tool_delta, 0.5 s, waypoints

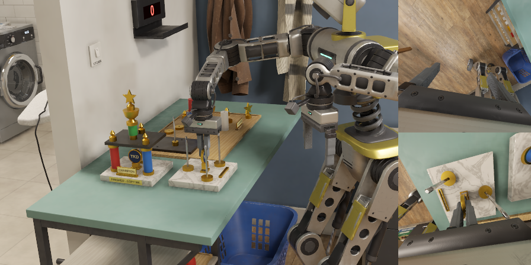R -19 703 1768, 0 100 0, -93 0 36, 7. L 274 564 1386, 0 100 0, -26 0 96, 110. Base. Camera 793, -2 34 94, 100 5 0

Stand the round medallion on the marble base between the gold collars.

R501502502500500500493 L499500500 B500500500
